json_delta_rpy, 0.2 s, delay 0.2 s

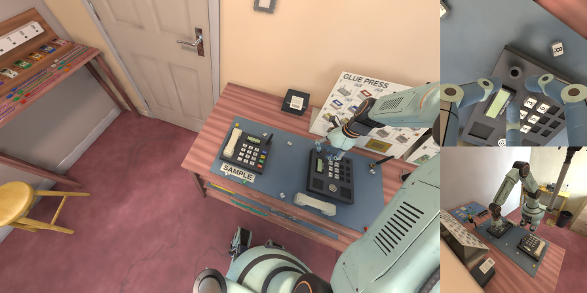R 504 -71 888, -1 0 -100, 1 -100 0, 33, tips 0 -24 146, 21 12 146, -21 12 146. Base. Camera 33 235 1508, 44 18 -88, 38 -92 0

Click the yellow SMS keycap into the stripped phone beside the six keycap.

{"arm": {"position": {"x": 10.8, "y": 54.2, "z": 0.4}, "grip": 0.24}}
